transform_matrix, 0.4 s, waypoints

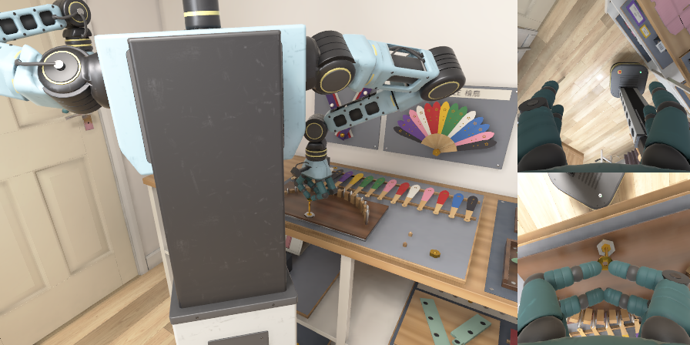R 253 -278 854, -1 0 -100, 88 48 -1, 6, tips 19 -10 109, 19 13 110, -19 6 108, -19 -7 108. L 363 306 1165, 0 0 -100, 0 -100 0, 112, tips 19 66 131, 19 -66 131, -19 -66 131, -19 66 131. Base. Camera -574 8 1322, 91 -13 -40, -16 -99 -5
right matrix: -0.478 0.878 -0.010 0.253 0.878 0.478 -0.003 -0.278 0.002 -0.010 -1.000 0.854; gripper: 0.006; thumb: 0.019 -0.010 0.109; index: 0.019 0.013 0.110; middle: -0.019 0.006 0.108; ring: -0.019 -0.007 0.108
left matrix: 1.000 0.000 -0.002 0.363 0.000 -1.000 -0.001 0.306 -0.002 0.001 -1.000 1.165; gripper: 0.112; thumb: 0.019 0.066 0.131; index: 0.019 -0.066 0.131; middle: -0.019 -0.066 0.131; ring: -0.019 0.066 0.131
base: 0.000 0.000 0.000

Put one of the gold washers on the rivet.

right matrix: -0.479 0.878 -0.005 0.257 0.878 0.479 0.000 -0.274 0.002 -0.005 -1.000 0.852; gripper: 0.000; thumb: 0.019 -0.008 0.108; index: 0.019 0.006 0.105; middle: -0.019 0.005 0.107; ring: -0.019 -0.005 0.107
left matrix: 1.000 0.000 -0.003 0.362 0.000 -1.000 -0.002 0.306 -0.003 0.002 -1.000 1.165
